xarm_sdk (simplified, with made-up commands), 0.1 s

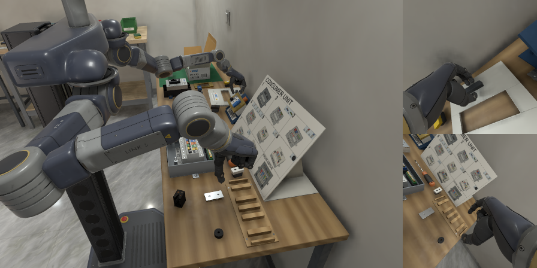R 399 -404 225, 0 0 -100, 91 42 0, 38, tips 11 9 124, 20 79 124, 6 46 63, -11 43 56, -22 42 51. L 666 441 35, 1 0 -100, -100 8 -1, 26, tips 15 -26 125, 24 -67 125, 7 -67 125, -10 -40 66, -22 -39 60. Base. Camera 257 -858 656, 12 82 -56, 98 -17 -4
right.set_servo_cartesian([398.6, -404.2, 225.1, 179.8, -0.1, 114.9])
right.set_gripper_position(339)
right.move_thumb(10.5, 9.1, 123.7)
right.move_index(19.6, 79.1, 124.2)
right.move_middle(6.3, 45.5, 62.6)
right.move_ring(-10.5, 43.2, 56.1)
right.move_little(-22.1, 42.2, 51.0)
left.set_servo_cartesian([666.5, 441.0, 34.8, -179.6, -0.2, -94.4])
left.set_gripper_position(228)
left.move_thumb(15.0, -26.4, 124.6)
left.move_index(23.5, -67.4, 125.1)
left.move_middle(6.6, -67.0, 124.8)
left.move_ring(-9.9, -40.1, 66.4)
left.move_little(-21.6, -39.3, 59.7)
base.move(0.0, 0.0, 0.0)

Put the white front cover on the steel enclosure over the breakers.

right.set_servo_cartesian([398.6, -404.1, 225.1, 179.8, -0.1, 114.9])
right.set_gripper_position(337)
right.move_thumb(10.4, 9.4, 123.6)
right.move_index(19.6, 79.3, 124.4)
right.move_middle(6.3, 45.6, 62.6)
right.move_ring(-10.7, 43.5, 56.0)
right.move_little(-21.7, 42.2, 51.0)
left.set_servo_cartesian([666.2, 441.1, 27.1, -179.7, -0.2, -94.4])
left.set_gripper_position(231)
left.move_thumb(14.9, -26.1, 124.6)
left.move_index(23.5, -67.5, 125.1)
left.move_middle(6.6, -66.9, 124.9)
left.move_ring(-10.0, -40.1, 66.5)
left.move_little(-21.4, -39.4, 59.7)
base.move(-0.1, -0.1, 0.0)
